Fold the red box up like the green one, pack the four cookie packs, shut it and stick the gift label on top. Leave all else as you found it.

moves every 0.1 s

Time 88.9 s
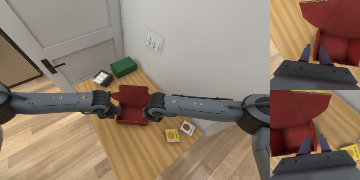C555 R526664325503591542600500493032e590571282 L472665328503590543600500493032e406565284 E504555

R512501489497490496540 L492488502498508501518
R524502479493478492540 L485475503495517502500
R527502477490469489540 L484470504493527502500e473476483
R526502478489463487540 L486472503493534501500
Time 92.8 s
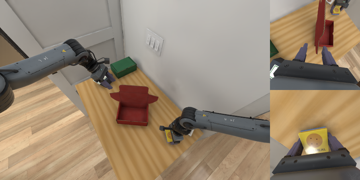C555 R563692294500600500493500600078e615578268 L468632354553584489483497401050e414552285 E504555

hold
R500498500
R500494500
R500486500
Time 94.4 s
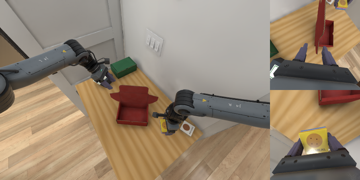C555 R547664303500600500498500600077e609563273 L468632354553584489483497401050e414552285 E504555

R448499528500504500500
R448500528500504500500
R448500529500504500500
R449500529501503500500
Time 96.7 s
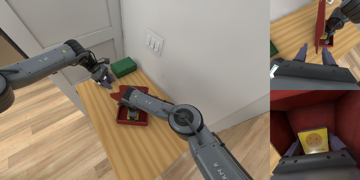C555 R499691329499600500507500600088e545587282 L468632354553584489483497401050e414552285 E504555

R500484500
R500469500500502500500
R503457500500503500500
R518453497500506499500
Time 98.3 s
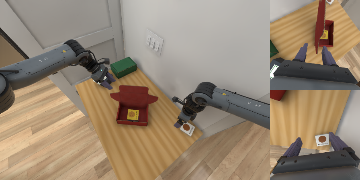C555 R576667313500600500560500580094e622568263 L468632354553584489483497401050e414553285 E504555

R554516487
R537525491
R518530496
R505520499
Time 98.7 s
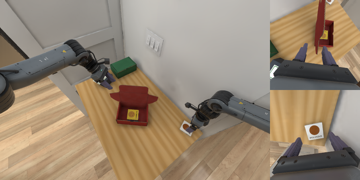C555 R593677309500600500560501580094e629573255 L468632354553584489483497401050e414553286 E504555

hold
R500500501
hold
R499502500
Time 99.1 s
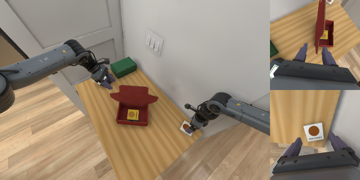C555 R593678309500600500560500580094e629573256 L468632354553584489483497401050e414553286 E504555

R498513499
R498525499e494510507
R499527498e493509508
R500522499e495509505
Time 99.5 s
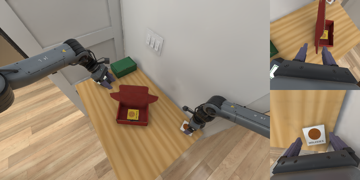C555 R592686308500600500560500580094e627576258 L468632354553584489483497401050e414552285 E504555

R500516500
R500512500500500500478
R500507500
hold
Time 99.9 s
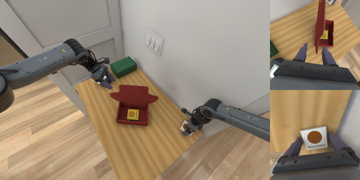C555 R592692308500600500560500580094e626579259 L468631354553584489483497401050e414552285 E504555

R500501500
hold
R500500500
hold
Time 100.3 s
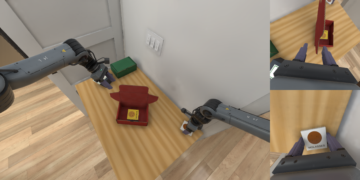C555 R592692308500600500560500580074e625579259 L468631354553584489483497401050e414552285 E504555

R500496500
R500491500
R500480501
R500472500
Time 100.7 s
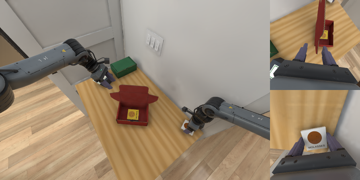C555 R592686309500600500560500580074e627576258 L468631354553584489483497401050e414552285 E504555

R501480500
R500494500
hold
hold
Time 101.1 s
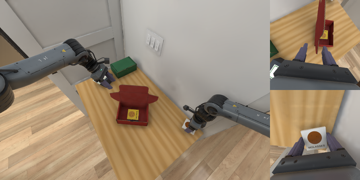C555 R592682309500600500560500580074e628574257 L468631354553584489483497401050e414552285 E504555

R499478501500498500500
R494458502500496500500
R479456506500494500500
R461466509500491500500
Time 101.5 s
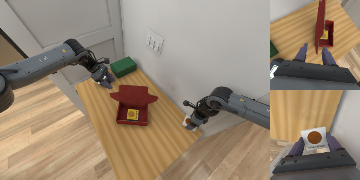C555 R586667310500600500554500584074e628568257 L468632354553584489483497401050e414552285 E504555

R447481512500488500500
R443494513500486500500e465494533
R441500513499486500500
R441500514500486500500
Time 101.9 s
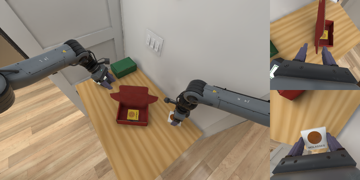C555 R561665315500600499536501593074e614566270 L468632354553584489483497401050e414552286 E504555

R441500514500486500500
R441499514500486500500
R441500514500487500500
R441500514500488500500
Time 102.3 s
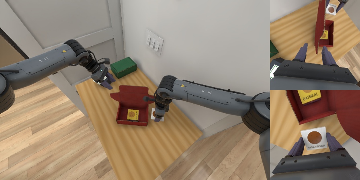C555 R534665321500600499515501599074e592567281 L468632354553584489483497401050e414552286 E504555

R441500513500491501500
R442500513501494501500
R443504514501497500500
R445510513
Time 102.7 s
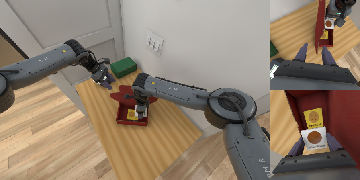C555 R508666327500600500508500600074e567570286 L468632354553584489483497401050e414552286 E504555

R459523509
R475533506
R491533503
R498527501
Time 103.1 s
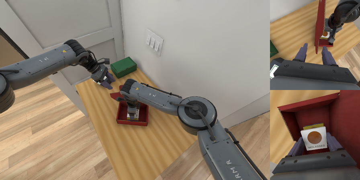C555 R499679329500600500508500600074e549578284 L468632354553584489483497401050e414552286 E504555

R501520501
R501514500500500500513
R500508500
hold
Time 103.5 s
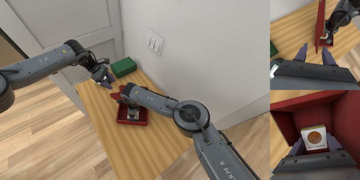C555 R499684329500600500508500600081e547583283 L468632354553584489483497401050e414552286 E504555

hold
hold
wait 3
R500499500
R500494500
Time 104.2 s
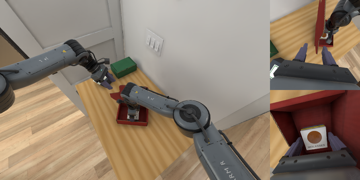C555 R499684329500600500508500600087e547583283 L468632354553584489483497401050e414552286 E504555

R501485500
R503470500500500501500
R508457500500501502500
R519450498500502504500
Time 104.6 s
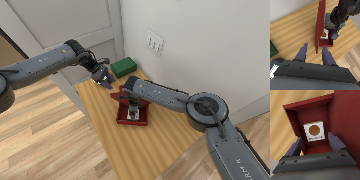C555 R501669329498600500509500600087e554575285 L468632354553584489483497401050e414552285 E504555

R530449496500502507500
R540453495500503508500
R545457494500504508500
R547459493500503508500
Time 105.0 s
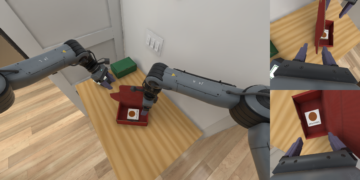C555 R519648327486599501513500599087e582563284 L468632354553584489483497401050e414553285 E504555

R547459494499503508462e561479477
R548460496499503508500e552477474
R548462500499502506500e541475474
R546469513e523479482
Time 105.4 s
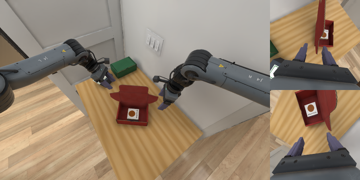C555 R540630327476597502516503599071e606553273 L468632354553584489483497401050e414552285 E504555

R542477528e505485493
R532488533e490486502
R521496530500500500500e484489506
R510500518e488494505
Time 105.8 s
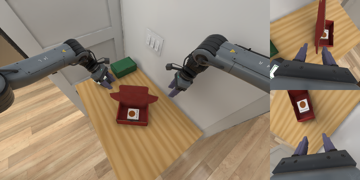C555 R552626339475597501516503599049e604547272 L468632354553584489483497401050e414552285 E504555

R503500507e496499502
hold
hold
hold
hold
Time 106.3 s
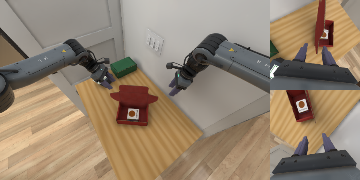C555 R553626340475597501516503599049e603547273 L468632354553584489483497401050e414552285 E504555

B500500505
B500500518
B500500532
B500500535
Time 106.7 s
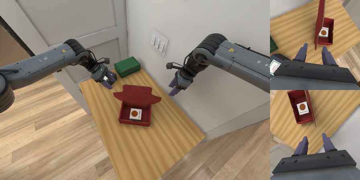C555 R553626340475597501516503599049e603547273 L468632354553584489483497401050e414552285 E504555

B500500525
hold
hold
R501500500
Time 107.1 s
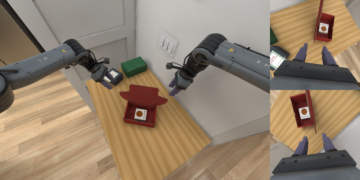C555 R553626340476597501516503599049e603547273 L468632354553584489483497401050e414552285 E504555

hold
hold
R500513499 L500513500
R500526499 L500526500
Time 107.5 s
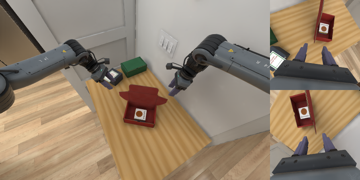C555 R553628340476597501516503599049e603548273 L468634354553584489483497401050e414553286 E504555

R500530498500501500500 L500529499501501500500
R499525499 L500524500
R499514500 L500514500
R500505500
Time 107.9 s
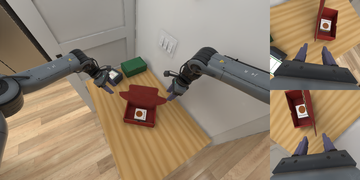C555 R552638340476597502517503598049e604553274 L468644354553584489482498402050e414559287 E504555

L500500501
hold
R500501500500500500478 L501502499500500500478
R497512501 L506510498
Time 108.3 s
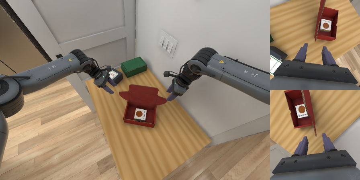C555 R552639340476597502517503598049e604553274 L468644354553584489483498402050e414559287 E504555

R493523501 L512520498
R492528500 L515525497
R494527501 L515524497
R494523501501500500500 L513519497
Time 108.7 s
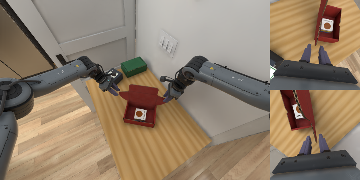C555 R549650340476597501517503598027e601560277 L474654353553584489482498402028e418565288 E504555

R496516500501500500472 L508513498500500500472
R498508500 L504507499
R499503501 L502503500
hold
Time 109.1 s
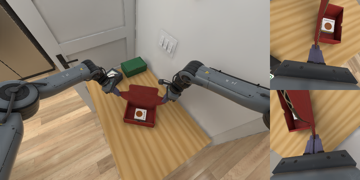C555 R548654340476597502517502598006e601562277 L476658353553584489482498402002e419568289 E504555

hold
hold
R499501499500502500500 L501501498500498500500
R498501495501510500500 L500501494501490500500
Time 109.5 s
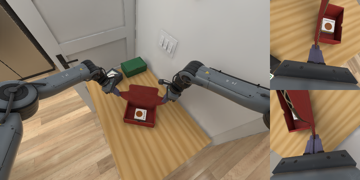C555 R548654340476597503520502598006e601562277 L476658352553584490486498401002e419568289 E504555

R497501491502519499500 L500502488502480500500
R494501487502530499500 L501502481502470499500
R491502485502538500500 L504502477502462499500
R487502484502544501500 L508503475503456498500
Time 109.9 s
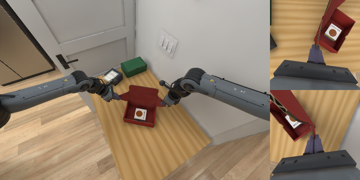C555 R546654334482597517564498577006e608565273 L477658345550584520534502406002e397570280 E504555

R485502485502547501500e498506502 L512503475502454498500e479510487
R483502489501547501500 L516502478500454498500e501509500
R483501494500545501500 L519502483499455498500
R483501497500541501500 L519502487499458498500
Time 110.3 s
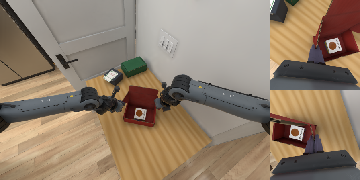C555 R539654330497596528598498517006e604567276 L484658336527582550587501451002e395574278 E504555

R484501498500537502500e469499515 L519502491500463498500
R487502499501531502500 L516502494501470498500
R490502498503523501500e476485509 L513503495503477498500
R494505495507513500500e485484505 L507506495508488498500
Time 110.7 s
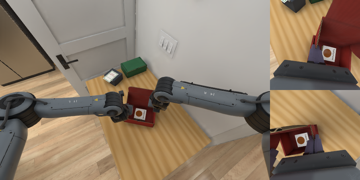C555 R534655329508595532597500476006e593565281 L490659333507579561600499490002e413579287 E504555

R497507492511504498500 L501509494512496498500
R497509490514500497500 L498511493514500497500
R497510490516500497500 L499512493516500497500e496505498
R498511491516500497500 L499512493516500497500
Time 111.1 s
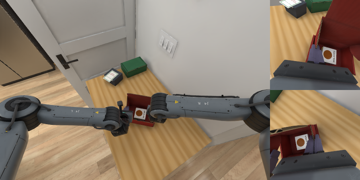C555 R533659326512584552597502475006e590565282 L490664330509562578600497491002e413583286 E504555

R498510492515500497500 L500512494515500498500
R499509493513498497500 L499511495513502499500
R500508494511497497500 L498509497511503500500
R500505497506498498500 L498506499507502501500
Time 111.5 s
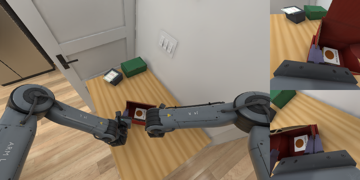C555 R533662323513572568597503478006e585570283 L489668328512546588599497488002e425573290 E504555

R500502499502499499500 L499502500
hold
L499500501500500500500
hold
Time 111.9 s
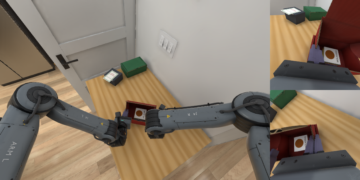C555 R533663323513572568598503478006e585570283 L489668328513546588599497487002e428572291 E504555

hold
R500501500500500500524
hold
hold
hold
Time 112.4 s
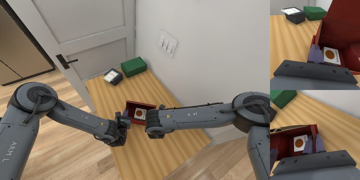C555 R533663323513572568598503478020e585570283 L489668329513546588599497487002e427572291 E504555

hold
hold
R500499500
R498498498e495495502
R496495497500501500500e489491503
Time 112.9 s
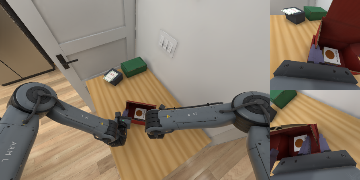C555 R533663322513572568598503478030e584570283 L489668329513546588599497487002e427572291 E504555

R496489492e485484504
R497482486e485476502
R504473483500501501500e489459498
R512465484499503503500e494444492
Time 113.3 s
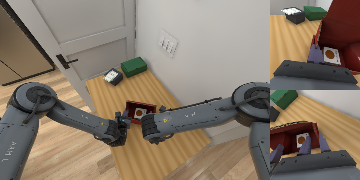C555 R532654317513572568597504477030e578558284 L489668329513546588599497487002e427572291 E504555

R520465493494512510500e519448484
R521469502489523520500e546467478
R519473507487528524500e554482476
R516476508487530523500
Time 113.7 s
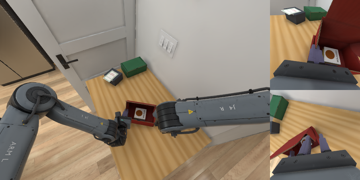C555 R541641316512584554583521449030e593542276 L489668329512546588599497487002e427572291 E504555

R511478510486531521500
R507480512485532519540
R500483515485533516500e499497499
R493486517485534513500e483491505
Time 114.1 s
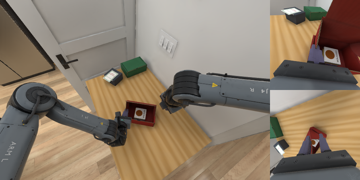C555 R544632322506596529540524412030e601541272 L489667329512546588599497487002e427572291 E504555

R485488520485534511500e470492511
R479491521484534509500e461496515
R469498519487528506500e454502517
R460504517491520504500e447504516
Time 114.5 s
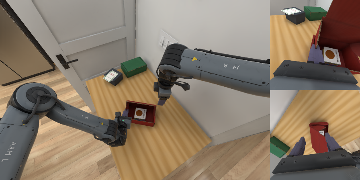C555 R534628331501600505491505401070e584539277 L489668329512546588599497487002e427572291 E504555

R461509511495510502500e454504511
R468511505498503500500
R481514495
R491516486
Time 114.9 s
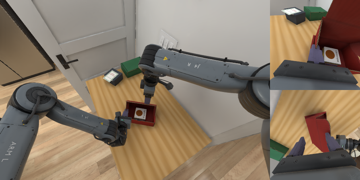C555 R520633332500600499482499402070e570542281 L489668329512546588599498487002e427572291 E504555

R497518483
R498521485
R499525489500500501500
R499526493499500501500
